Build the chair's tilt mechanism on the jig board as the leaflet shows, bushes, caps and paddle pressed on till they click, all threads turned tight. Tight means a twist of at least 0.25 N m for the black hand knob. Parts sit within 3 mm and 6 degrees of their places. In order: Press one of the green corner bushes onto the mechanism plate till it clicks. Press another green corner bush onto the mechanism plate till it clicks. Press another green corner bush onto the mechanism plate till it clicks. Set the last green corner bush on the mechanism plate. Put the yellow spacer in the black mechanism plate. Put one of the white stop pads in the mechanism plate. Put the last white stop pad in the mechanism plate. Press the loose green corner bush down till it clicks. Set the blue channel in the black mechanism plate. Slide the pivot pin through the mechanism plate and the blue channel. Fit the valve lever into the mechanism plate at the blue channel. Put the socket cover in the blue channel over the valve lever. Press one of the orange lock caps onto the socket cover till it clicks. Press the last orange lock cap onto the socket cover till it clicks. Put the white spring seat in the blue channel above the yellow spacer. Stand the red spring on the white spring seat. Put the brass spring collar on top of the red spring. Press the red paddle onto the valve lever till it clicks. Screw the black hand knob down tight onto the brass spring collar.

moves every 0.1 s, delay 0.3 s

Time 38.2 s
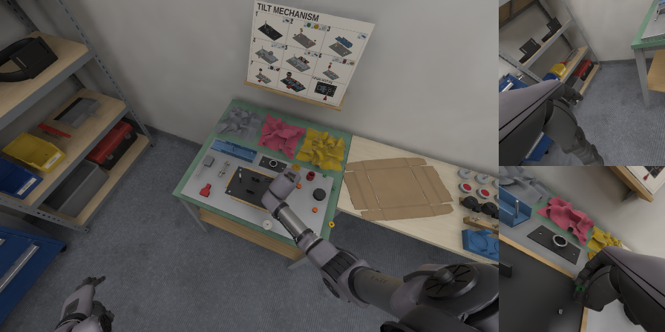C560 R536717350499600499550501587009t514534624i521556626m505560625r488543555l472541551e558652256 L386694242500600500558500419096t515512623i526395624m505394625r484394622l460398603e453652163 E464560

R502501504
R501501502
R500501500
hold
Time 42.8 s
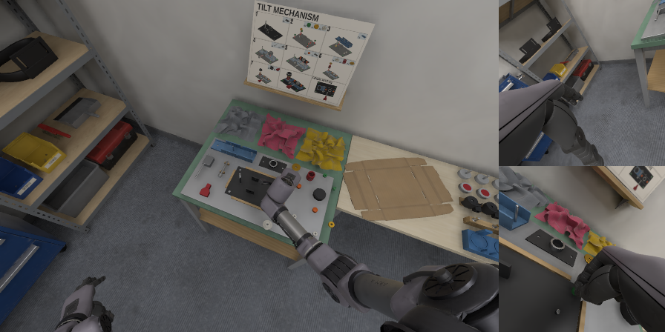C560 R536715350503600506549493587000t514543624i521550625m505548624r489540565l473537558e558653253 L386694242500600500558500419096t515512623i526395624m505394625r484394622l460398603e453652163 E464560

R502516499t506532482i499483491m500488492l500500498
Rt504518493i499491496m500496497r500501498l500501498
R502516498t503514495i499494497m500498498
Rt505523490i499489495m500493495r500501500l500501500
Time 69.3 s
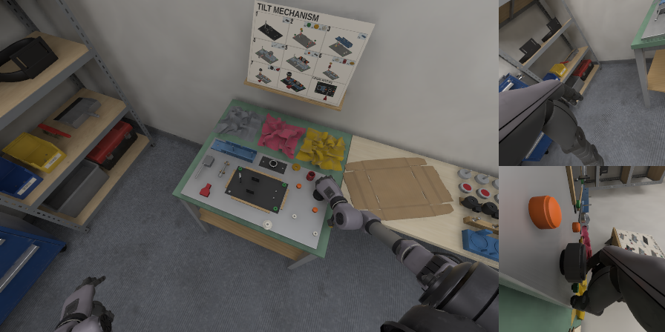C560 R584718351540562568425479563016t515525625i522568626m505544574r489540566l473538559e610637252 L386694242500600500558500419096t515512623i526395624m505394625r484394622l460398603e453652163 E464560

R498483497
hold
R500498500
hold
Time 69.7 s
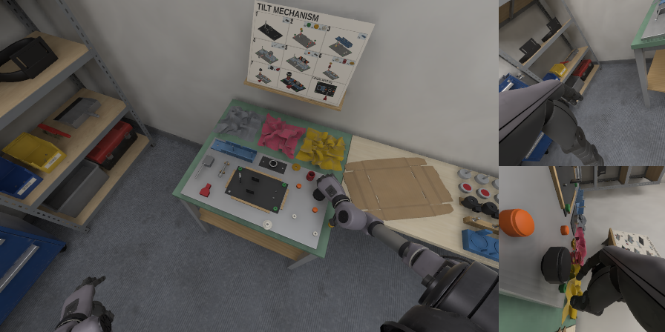C560 R583710350540562568425479563016t515524625i522568626m505544574r489540566l473537559e614635249 L386694242500600500558500419096t515512623i526395624m505394625r484394622l460398603e453652163 E464560

hold
hold
hold
Rt500496501i501506501m500500505
Rt500485502i502518502m500505523
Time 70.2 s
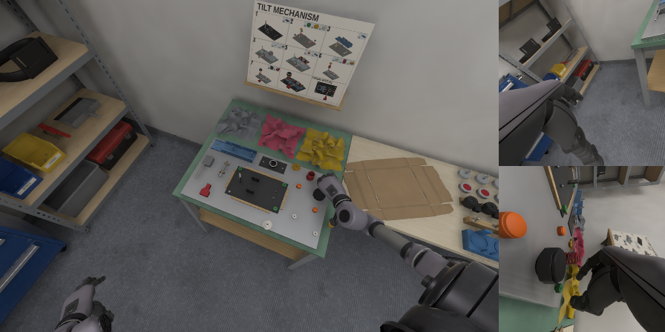C560 R583709349540562568425479563016t515524625i522568626m505544574r489540566l473537559e615634248 L386694242500600500558500419096t515512623i526395624m505394625r484394622l460398603e453652163 E464560

Rt500473501i502527501m500525543
Rt500469497i503530497m500549543
Rt500477496i502520496m500551528
Rm500537508
Rm500521501
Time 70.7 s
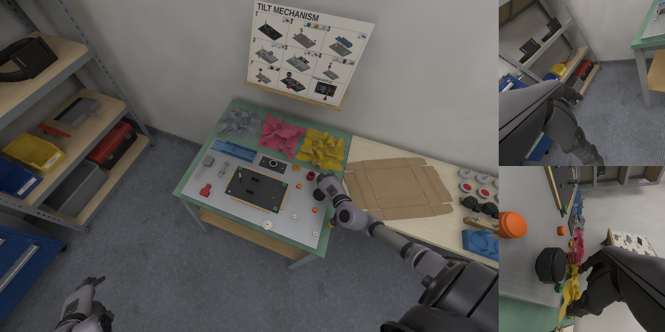C560 R583709349540562568425479563041t515510627i524585628m505548598r489540566l473537559e615634248 L386694242500600500558500419096t515512623i526395624m505394625r484394622l460398603e453652163 E464560

Rm500510500
hold
R500498500t500502500i499494501m500497500
R500489501t500505501i499491501m500492500
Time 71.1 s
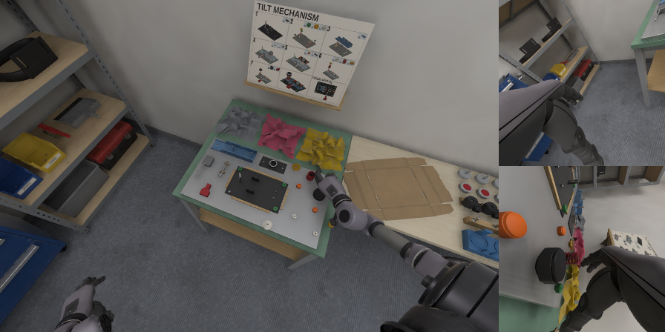C560 R583709349540562568425479563096t515488623i526605624m505604625r489540566l473537559e615634248 L386694242500600500558500419096t515512623i526395624m505394625r484394622l460398603e453652163 E464560

R500479501t500508501i499489501m500489500
R500473500t500510501i499490500m500489500
R503471501500501499500t500511501i499490500m500489500
R517478513499505497500t500511500i499489500m500489500
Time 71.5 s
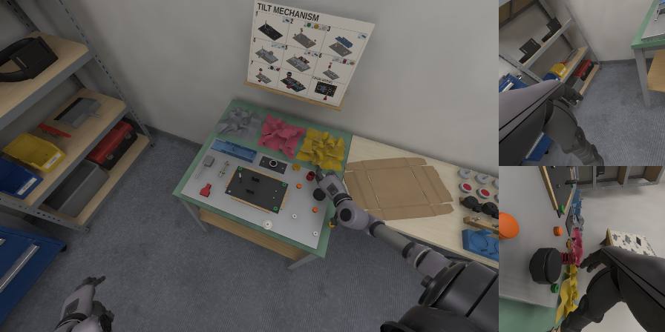C560 R583705350540562568425479563093t515491624i525598625m505601625r489540566l473537559e616633248 L386694242500600500558500419096t515512623i526395624m505394625r484394622l460398603e453652163 E464560

R531486525497510495500t500511500i499489500m500489500
R536491527496512494500t500511500i499489500m500489500
R535495521495511494500t500511500i499489500m500489500
R538499518491511493500t500511500i499490500m500489500
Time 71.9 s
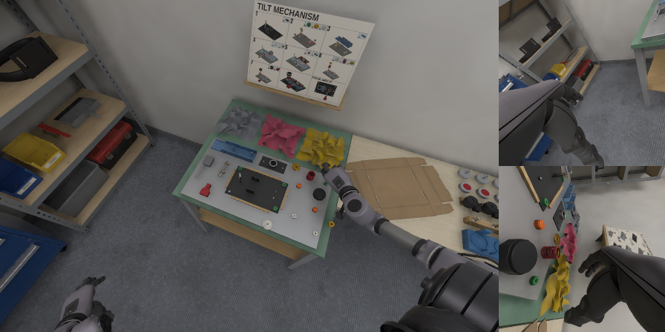C560 R588695353545562565428482567066t515504624i524585625m505587625r489540566l473537559e622628248 L386694242500600500558500419096t515512623i526395624m505394625r484394622l460398603e453652163 E464560

R542502517488512493500t500510500i500495500m500495500
R540505513486510494500t500509500i500496500m500495500
R534508507484508496500t500505499i500496499m500496499
R529511502482506498500t502522494i499487497m500486496r500501498l500500498
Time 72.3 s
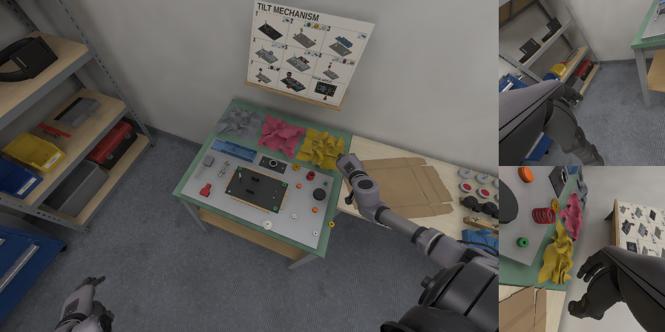C560 R605694362560564549439496579040t515517624i523572625m505573625r489540566l473537559e623626254 L386694242500600500558500419096t515512623i526395624m505394625r484394622l460398603e453652163 E464560

R525513499480503499500t500501500i500501500m500499500r500500501l500500501
R518514496480501501500t500507499i500498500m500497500r500500499l500500499
R511514493480499504500t499490503i501507502m500506502r500500501l500500501
R503513490480495507500
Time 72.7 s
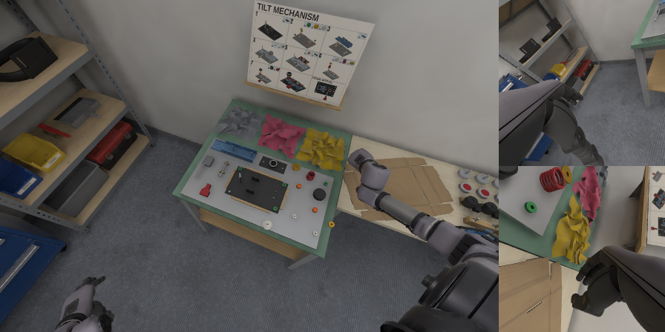C560 R620698363567570526448520583016t516532622i522563624m505564623r489540565l473537559e622624261 L386694242500600500558500419096t515512623i526395624m505394625r484394622l460398603e453652163 E464560

R496512489480492510500
R489510489482491512500i500501500
R483507489484490513500
R477503490487488515500
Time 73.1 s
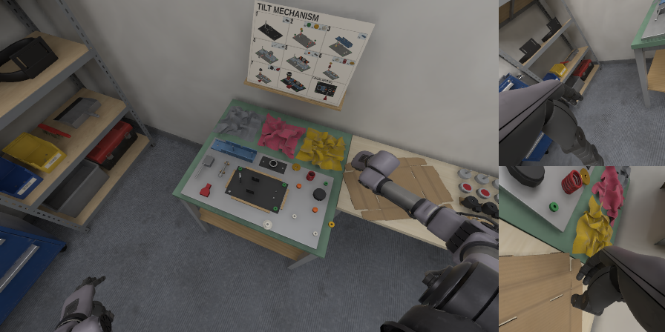C560 R623704359561579507442539571028t515526624i522569626m505568625r489540566l473537559e622621268 L386694242500600500558500419096t515512623i526395624m505394625r484394622l460398603e453652163 E464560

R473500492489486517500
R468495493491485519500
R463490495494485521500
R459484497497485523500
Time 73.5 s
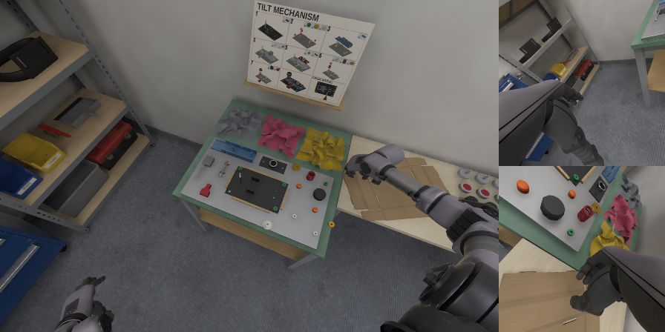C560 R614707354543590497423539551030t515524625i522569625m505569625r489540566l473537559e622617274 L386694242500600500558500419096t515512623i526395624m505394625r484394622l460398603e453652163 E464560

R458480499500485524500
R462479501502487522500
R470484502503490518500
R484506502502495511500
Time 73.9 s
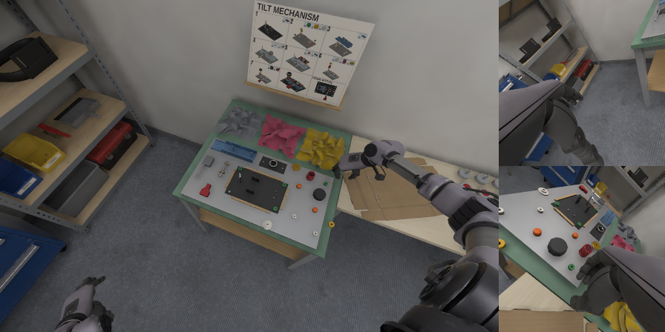C560 R597702353515599497405515528030t515524625i522569625m505569625r489540566l473537559e623613279 L386694242500600500558500419096t515512623i526395624m505394625r484394622l460398603e453652163 E464560

R495529501
R498536499
R499528499
R501516500
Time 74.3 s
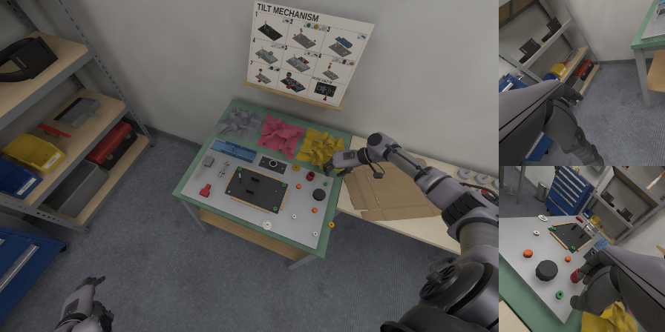C560 R586701354493600502402493517030t515524625i522569625m505569625r489540566l473537559e620613282 L386694243500600500558500419096t515512623i526395624m505394625r484394622l460398603e453652163 E464560

hold
hold
hold
hold
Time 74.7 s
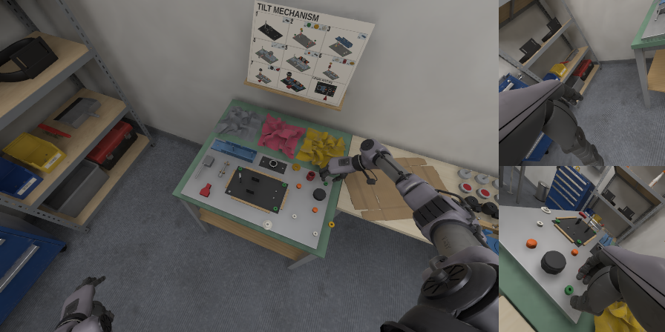C560 R586711353493600501402493517030t515524625i522569625m505569625r489540566l473537559e611623283 L386694242500600500558500419096t515512623i526395624m505394625r484394622l460398603e453652163 E464560

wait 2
R497508496
R495515493
R495517495
R497514498
